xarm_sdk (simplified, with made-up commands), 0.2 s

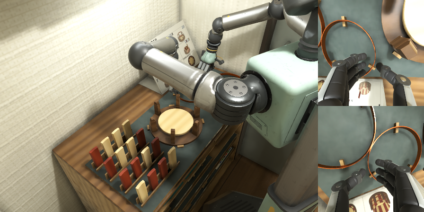R 636 -88 87, -6 22 -97, -25 94 22, 23, tips 0 -21 145, 23 19 146, 0 19 146, -23 19 146. L 593 113 88, 3 -22 -97, -17 96 -22, 23, tips 0 21 145, 23 -19 147, 0 -19 147, -23 -19 147. Base. Camera -314 628 951, 67 -29 -68, -44 -90 -5
right.set_servo_cartesian([635.7, -87.8, 87.1, 167.1, 0.0, -165.0])
right.set_gripper_position(153)
right.move_thumb(0.0, -21.0, 145.0)
right.move_index(23.0, 19.4, 146.2)
right.move_middle(0.0, 19.4, 146.2)
right.move_ring(-23.0, 19.5, 146.2)
left.set_servo_cartesian([592.6, 113.0, 87.5, -167.1, -0.4, -170.1])
left.set_gripper_position(152)
left.move_thumb(0.0, 21.1, 144.8)
left.move_index(23.0, -19.2, 146.6)
left.move_middle(0.0, -19.2, 146.6)
left.move_ring(-23.0, -19.1, 146.6)
base.move(0.0, 0.0, 0.0)

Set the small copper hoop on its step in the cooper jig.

right.set_servo_cartesian([635.2, -85.6, 61.6, 166.9, 0.3, -164.4])
right.set_gripper_position(104)
right.move_thumb(0.0, -17.8, 145.0)
right.move_index(23.0, 15.9, 147.1)
right.move_middle(0.0, 15.9, 147.1)
right.move_ring(-23.0, 15.9, 147.1)
left.set_servo_cartesian([591.1, 115.3, 60.9, -167.3, 0.0, -170.1])
left.set_gripper_position(100)
left.move_thumb(0.0, 17.5, 143.8)
left.move_index(23.0, -16.9, 146.1)
left.move_middle(0.0, -16.9, 146.1)
left.move_ring(-23.0, -16.9, 146.1)
